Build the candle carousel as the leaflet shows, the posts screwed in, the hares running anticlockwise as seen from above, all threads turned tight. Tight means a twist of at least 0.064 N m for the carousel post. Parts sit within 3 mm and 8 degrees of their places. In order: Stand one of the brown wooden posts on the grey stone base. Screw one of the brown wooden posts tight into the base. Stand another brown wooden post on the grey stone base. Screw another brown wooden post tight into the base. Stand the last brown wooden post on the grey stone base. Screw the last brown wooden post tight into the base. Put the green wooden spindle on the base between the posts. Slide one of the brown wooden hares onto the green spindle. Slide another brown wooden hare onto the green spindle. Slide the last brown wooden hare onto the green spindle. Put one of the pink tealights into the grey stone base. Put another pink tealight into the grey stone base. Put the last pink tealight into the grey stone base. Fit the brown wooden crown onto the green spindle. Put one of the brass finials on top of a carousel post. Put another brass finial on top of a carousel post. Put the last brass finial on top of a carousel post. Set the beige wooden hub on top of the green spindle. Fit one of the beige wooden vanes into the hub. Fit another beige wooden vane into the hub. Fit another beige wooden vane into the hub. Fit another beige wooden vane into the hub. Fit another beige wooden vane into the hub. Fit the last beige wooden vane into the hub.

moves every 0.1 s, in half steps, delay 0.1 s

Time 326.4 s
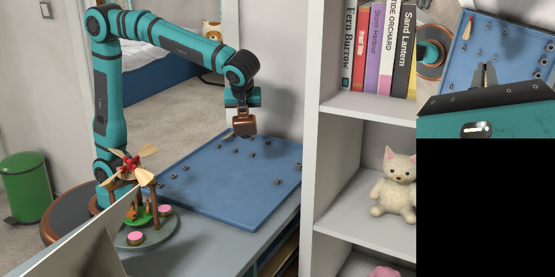C525 R518642586502587549600500497007

R391444376499434502500
R392446374499434502500
R393448372499434502500
R393450372499434502500
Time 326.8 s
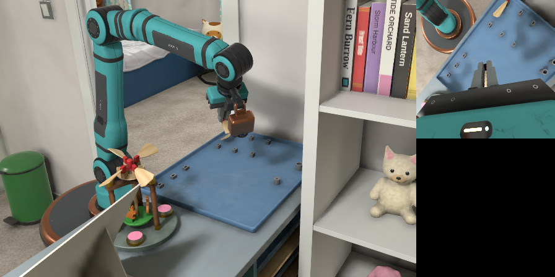C525 R501633566484588545594499534007

R393452372499432502500
R392456370499432502500
R393458368499430502500
R391460367497430501500
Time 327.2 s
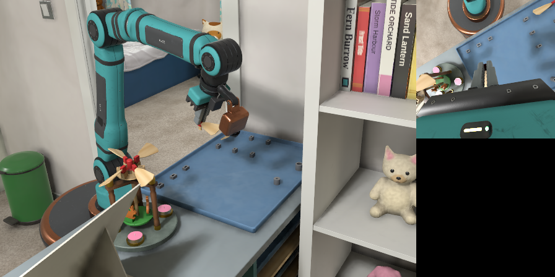C525 R483625544469588536575499566007

R392464365497428501500
R394470366497426501500
R395480364499422502500
R399492369499422502500
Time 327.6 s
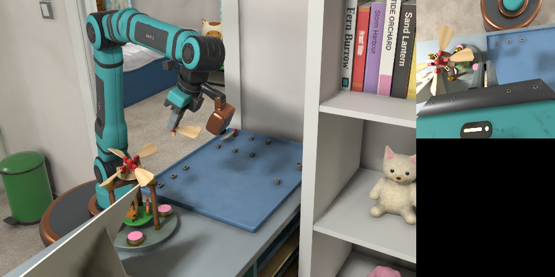C525 R466619522458588521544499590007

R412512387499432502500
R432528410497446501500
R455536443497466501500
R475532469
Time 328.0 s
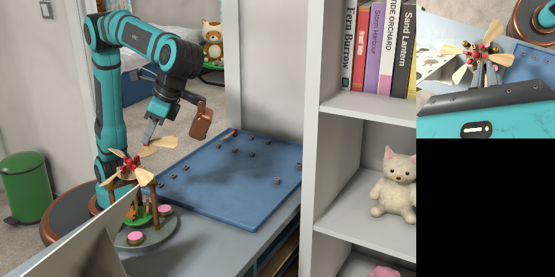C525 R451620502453588504506499600007

R490520488
hold
R499502502500498500500
hold
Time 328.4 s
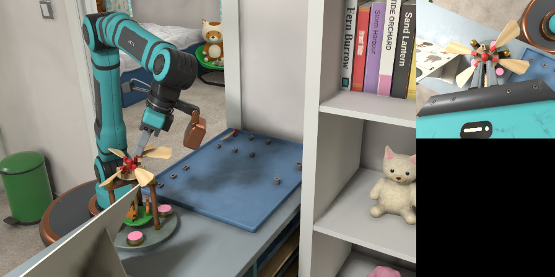C525 R448624498453588499499500600007

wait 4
R500498504
hold
hold
R501496503
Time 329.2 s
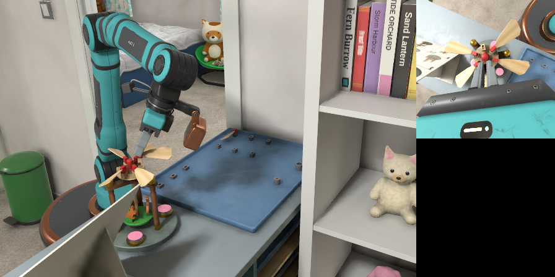C525 R448624498453588499498500600007

hold
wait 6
R501500503
R501504503499498502500
R501510503500498504500
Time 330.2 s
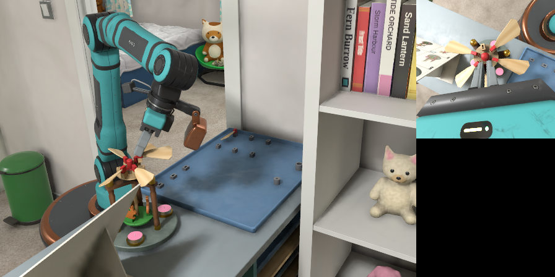C525 R448625498453588499498500600007

R501512503499496506500
R501514503
R501514503
R498512504
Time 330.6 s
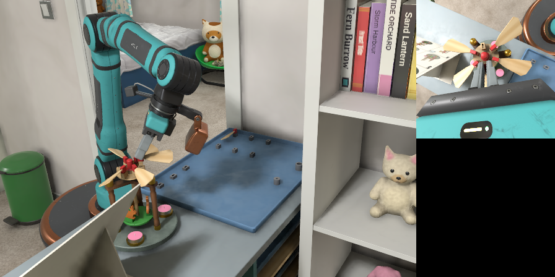C525 R448627498450587498496500600007

R498508504
hold
hold
hold
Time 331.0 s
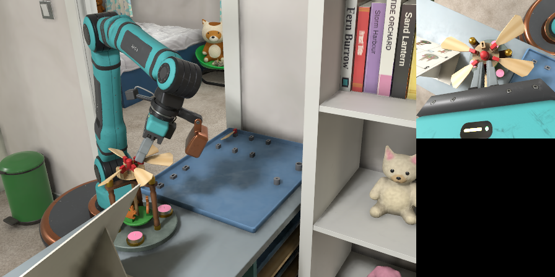C525 R448629498450587498496500600007

R501504503
R499510502
R499510502
R499504502500500500510
R499500502500500500506
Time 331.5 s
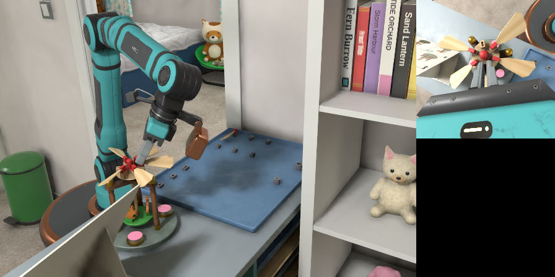C525 R448630498450587498496500600011

R500496504
R500488504
R502474510500502500500
R509454525500510500500
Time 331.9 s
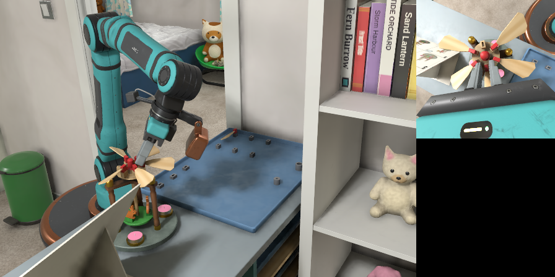C525 R448630498450587498496500600017

R521438551500522500500
R537438589500542500500
R551452623500558500500
R563474648500570500500
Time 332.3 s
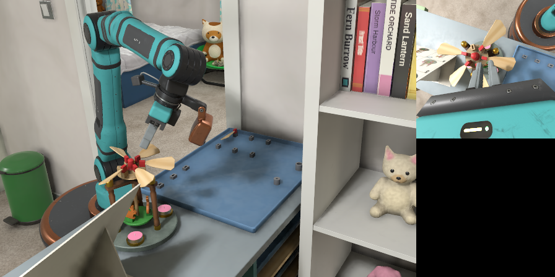C525 R452621507450587505511500599013

R570496660500574500500
R573512664502576501500
R572524666503574499500
R573532664503572499500
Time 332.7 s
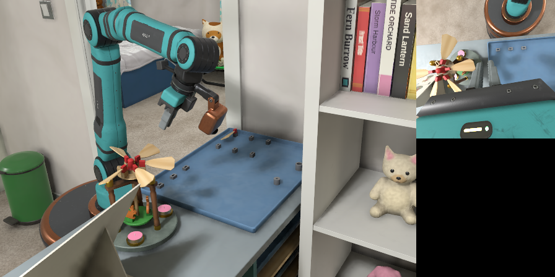C525 R464621533456587524550501587013

R575536663501570498532
R575540660501568498500
R576544659501568498500
R576548659501568498500
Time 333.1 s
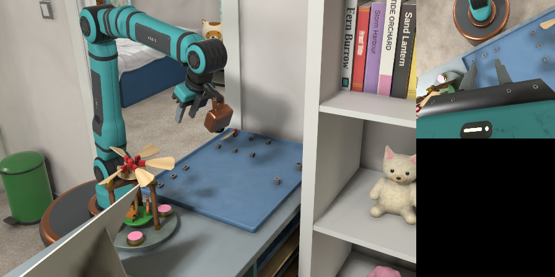C525 R476627559469587539579501561045

R576550657501568498500
R575552656501566498500
R574554653501566498500
R575556651501568498500
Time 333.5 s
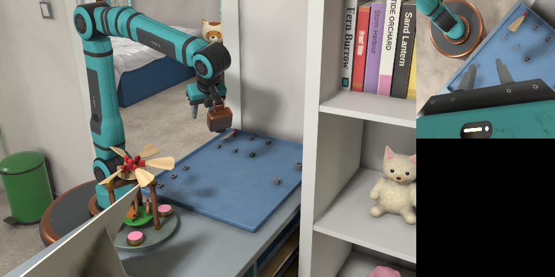C525 R489636584485587547596501528045

R576558650501568498500
R575560647499570497500
R574562644499570497500
R572566643499574497500
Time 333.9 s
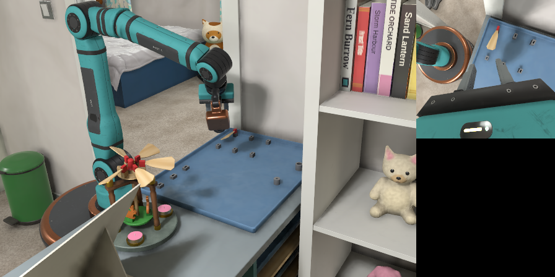C525 R500644606501587549600501496045

R570570638501574498500
R563574623501568498500
R551572601501556498500
R534560569499536497500
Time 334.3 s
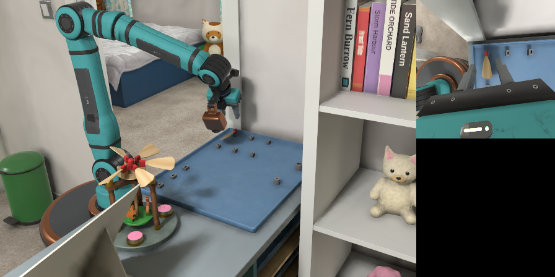C525 R513657630522587543588501453045

R519546541499520497500
hold
R502512505501504498500
R499502502
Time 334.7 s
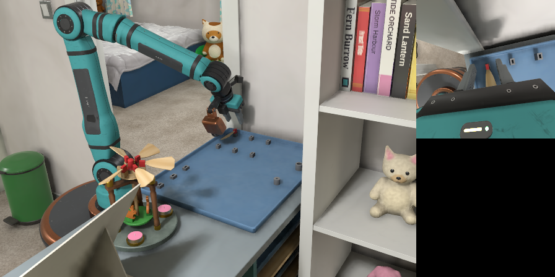C525 R516665637528587540582500442045

hold
hold
hold
hold
hold
R498498499
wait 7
R498508499500500500475
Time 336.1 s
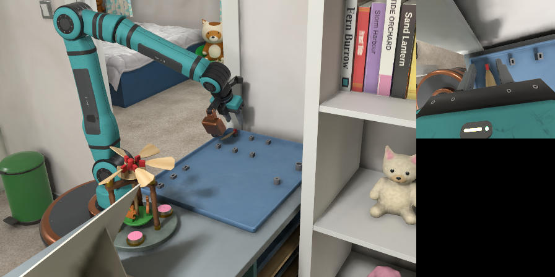C525 R516665637529587540581500442045

R498518499500502500500
R498530499
R497538501
R497536501498502499500
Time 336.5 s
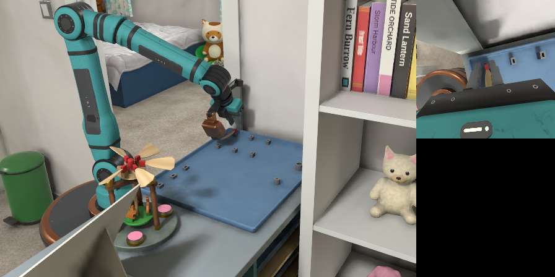C525 R516668637529587540581500441020

R497528501
hold
R498504499500500500500
hold
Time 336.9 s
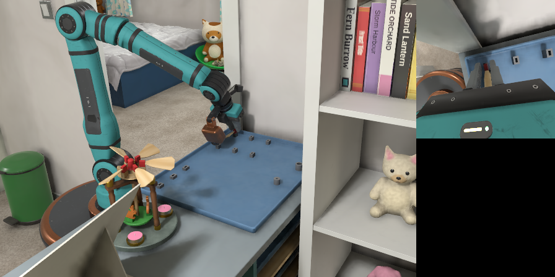C525 R516673637529587539581500441020

R497500501500500500480
R499498502
hold
hold
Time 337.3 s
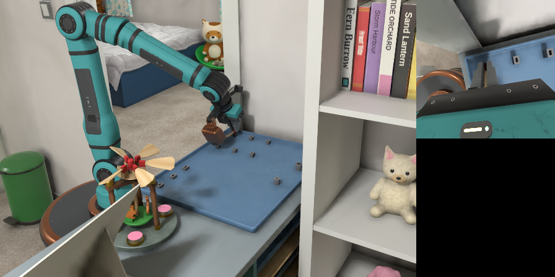C525 R516673637529587539581500441007

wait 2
R499488502
R498478499
R495454493
R487434482500502500500
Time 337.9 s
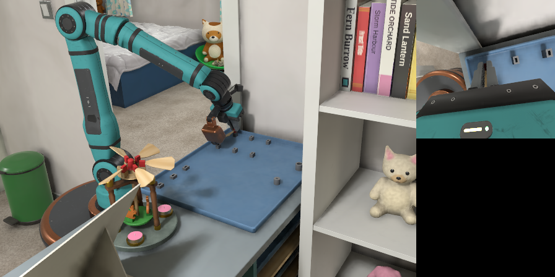C525 R516672637529587539581500441007

R474414455500508500500
R458406429500514500500
R441406400500522500500
R429414380499526502500
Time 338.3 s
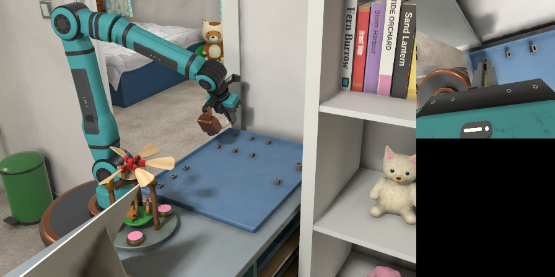C525 R513660631531587538578500438007

R422422367499528502500
R419428361499528502500
R418434358499528502500
R417438356497526501500
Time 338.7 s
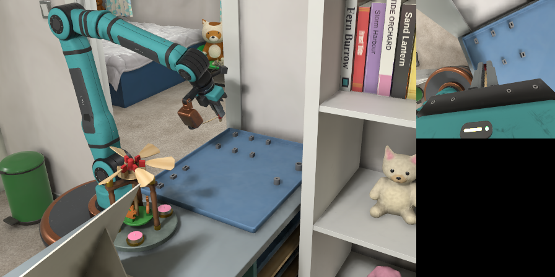C525 R501646611536587534568500427007

R417442356497526501500
R415444355497526501500
R415446355499526502500
R414448352499526502500
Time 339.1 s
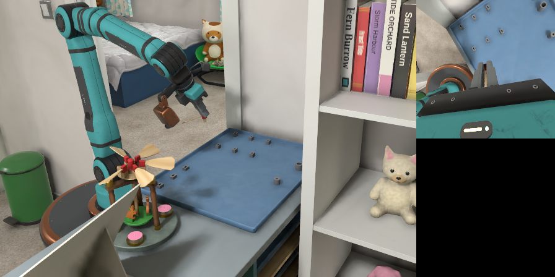C525 R488636587541587528556500417007

R414452352499526502500
R413452351499526502500
R413454351499526502500
R413456351499528502500
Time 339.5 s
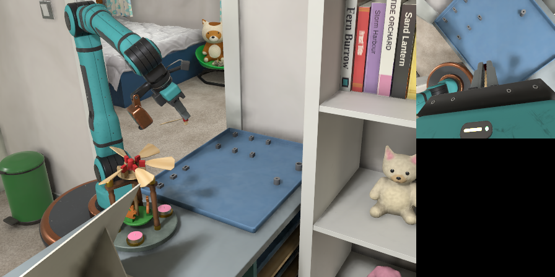C525 R474628563544587521544500410007

R413460351499528502500
R411464350499528502500
R412468348499528502500
R410472348499528502500
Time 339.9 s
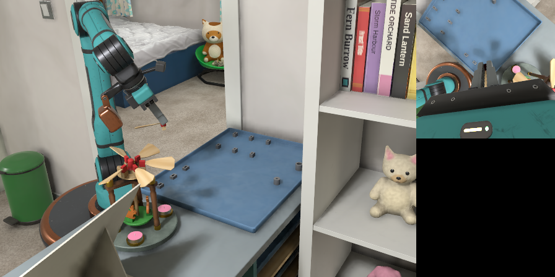C525 R460621538546588514529500404007

R412480348497530501500
R414490352497532501500
R423510370499528502500
R438528394499522502500
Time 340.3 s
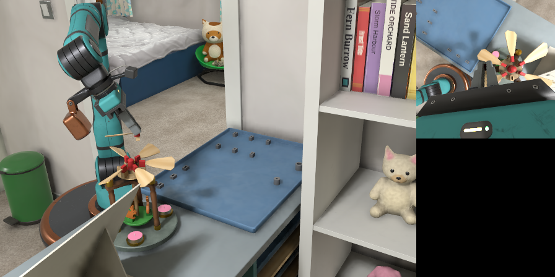C525 R445618513547588507513500401007

R459538431499514502500
R478536464
R491522486
hold
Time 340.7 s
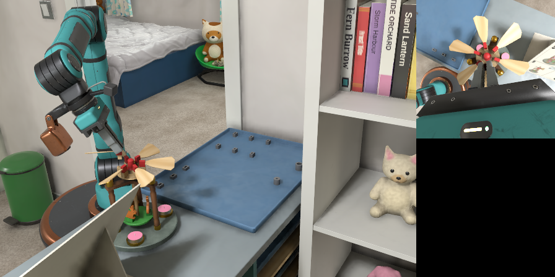C525 R437623499547588502503501400007

hold
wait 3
R498498504
hold
R497498505
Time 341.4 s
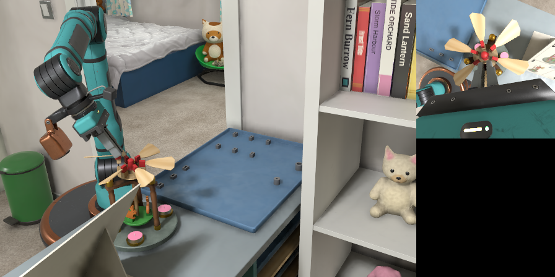C525 R437624498547588501503500400007

hold
hold
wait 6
R501500503499502497500
R503502504500504496500
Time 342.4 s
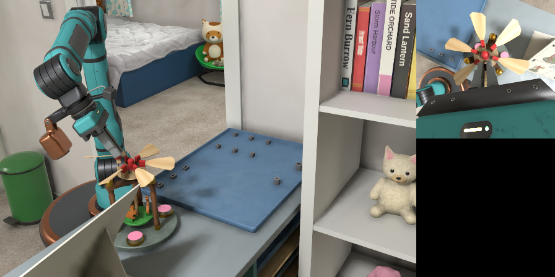C525 R437624498547588501503500400007

R503508504499504493500
R503510504498504495500
R501512503498502495500
R501512503499502497500
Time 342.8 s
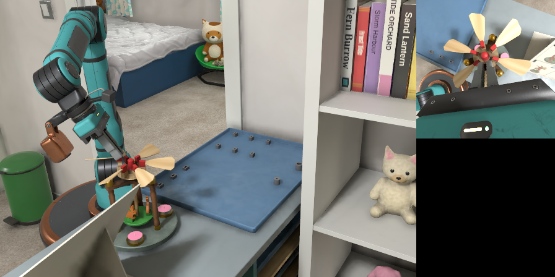C525 R437626498549587500501500400007

R499510502
R499508502
hold
hold
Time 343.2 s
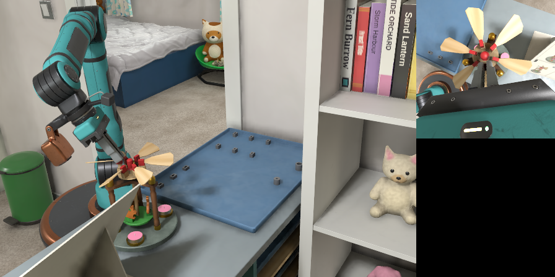C525 R437628498550586500500500400007

hold
hold
R503500504500500504500
R504500502499500506500
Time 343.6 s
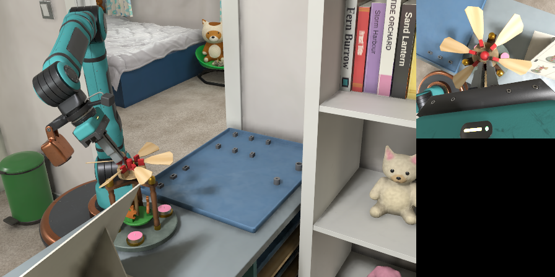C525 R437628498550586500500500400007

R504494502499500511500
R504490502499500511500
R501480503499500506500
R498478504501500498500
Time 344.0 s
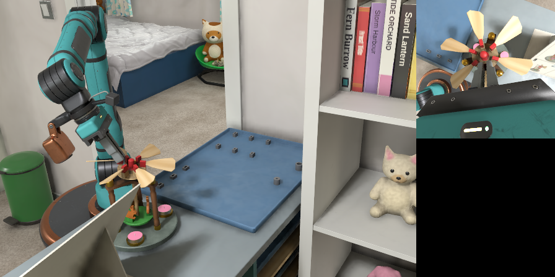C525 R438627498545589499500499400007

R498478504500500491500
R496484503499500488500
R498488504500500491500
hold
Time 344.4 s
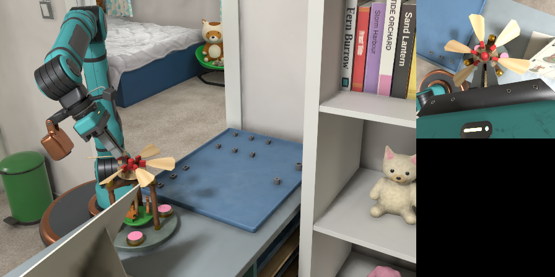C525 R437625498549587499500499400007

hold
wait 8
R499502502
R499506502498498499500
R499514502
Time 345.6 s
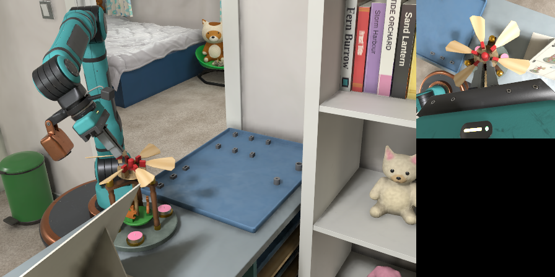C525 R437624498550586500500500400007

R501518503
R500516504
R498512504
hold
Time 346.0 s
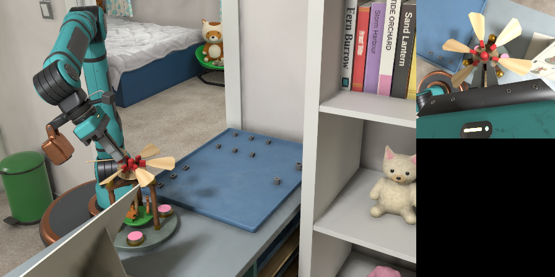C525 R437627498551586500501499400007

R501504503
hold
hold
hold
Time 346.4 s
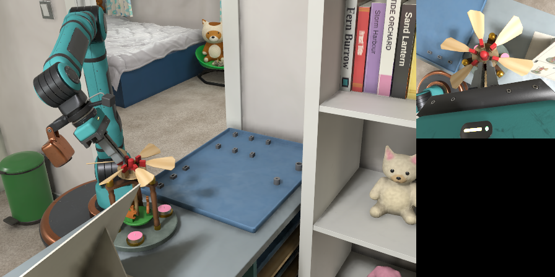C525 R437629498550586500501499400007

hold
hold
R501496503
R502494501
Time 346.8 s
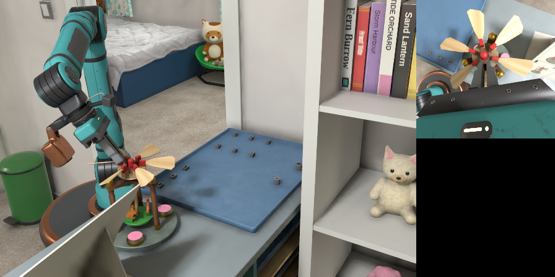C525 R437629498550586500501499400007

hold
hold
hold
hold
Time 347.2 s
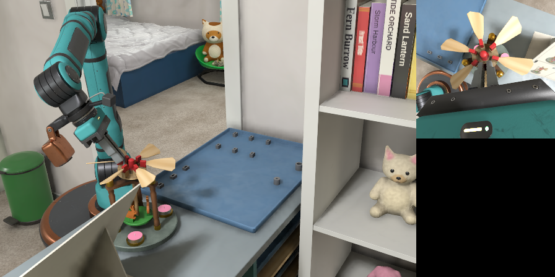C525 R437628498550587500501499400007

R501506503
R501512503
R501514503
R501508503500500500510
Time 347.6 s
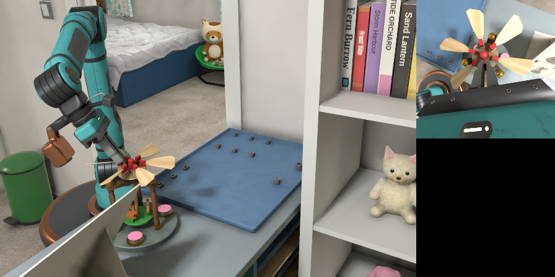C525 R437629498550587500501499400007

R501502503500500500506
hold
R498490504
R498482504
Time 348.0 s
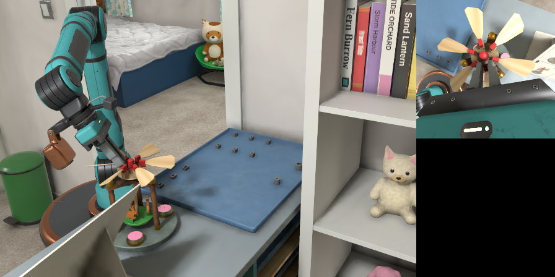C525 R438630498550587500501499400013

R496464503
R492446503
R483422502
R476406503
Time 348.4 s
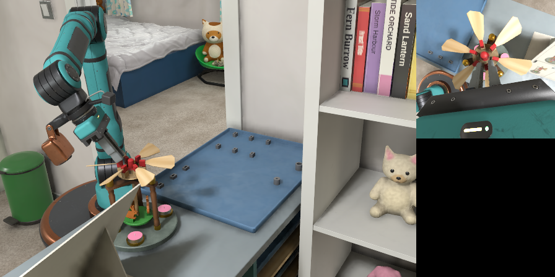C525 R437626498550587500501499400013

R471408503
R471422503501500498540
R478452504501500498540
R485476503500500500535
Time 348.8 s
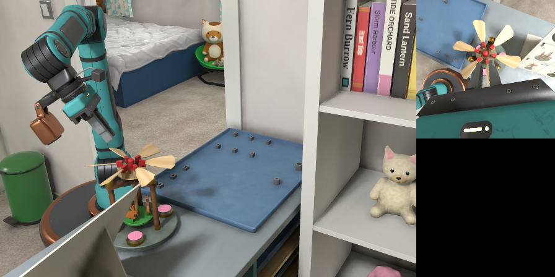C525 R433612498550587500501499400025

R494492503500500500500
hold
R499498502
hold
